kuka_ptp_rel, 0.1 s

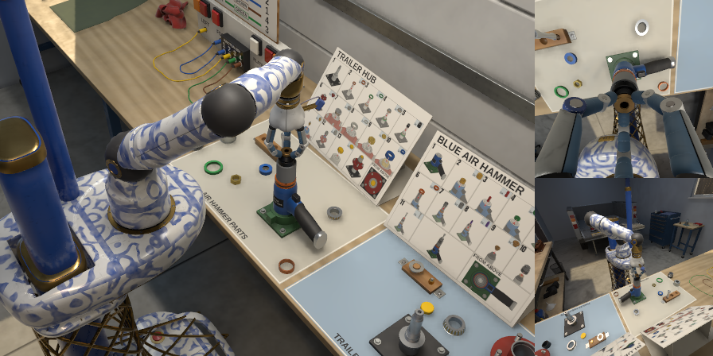R joints 73 49 87 118 126 -69 -12, 440 -66 247, 2 0 -100, -65 -76 -1, 24, tips 0 -19 146, 18 11 146, -18 10 146. Torso joints 590. Base. Camera -284 -983 1231, 43 59 -68, 81 -58 0

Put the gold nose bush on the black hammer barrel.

GRIP(9.9)
SET_thumb({thumb_x 0.0, thumb_y -3.8, thumb_z 1.9})
SET_index({index_x 4.6, index_y 2.4, index_z 2.2})
SET_middle({middle_x -5.5, middle_y 2.4, middle_z 2.2})
